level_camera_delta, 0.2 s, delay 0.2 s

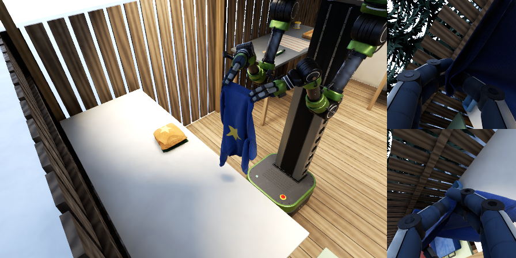R 116 537 904, -53 47 -71, -16 77 62, 0, tips 0 -3 145, 12 3 146, -12 6 148. L 208 540 786, -92 9 -38, -13 86 50, 0, tips 0 3 146, 12 -5 147, -12 -6 147. Base. Camera 1134, -4 66 75, 100 5 0

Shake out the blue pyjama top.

R492504497500500499500t500524485i500483491m500478488 L492504497500500499500t500474484i500521489m500521489 B502499500
